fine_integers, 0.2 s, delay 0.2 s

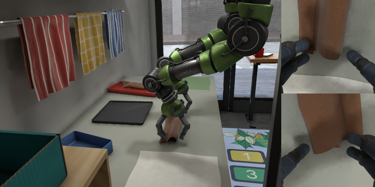R 354 -125 34, 5 -1 -100, 100 0 5, 55, tips 0 -37 145, 12 35 146, -12 35 146. L 351 126 34, 5 0 -100, -100 -1 -5, 55, tips 0 37 145, 12 -35 147, -12 -35 146. Base. Camera 240 981 515, 24 -91 -33, -97 -24 -6
35379,-12456,3445,21874,21947,510,5501,0,-3678,14541,1151,3549,14637,-1152,3518,14611,35103,12591,3401,-22060,21892,-603,5512,0,3683,14518,1151,-3536,14661,-1152,-3543,14635,0,0,0

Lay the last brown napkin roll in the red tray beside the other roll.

35352,-12420,2324,21874,21947,530,5577,0,-3638,14546,1151,3602,14640,-1151,3556,14614,35086,12544,2292,-22058,21894,-624,5533,0,3643,14523,1151,-3512,14669,-1151,-3520,14642,-2,-11,-1
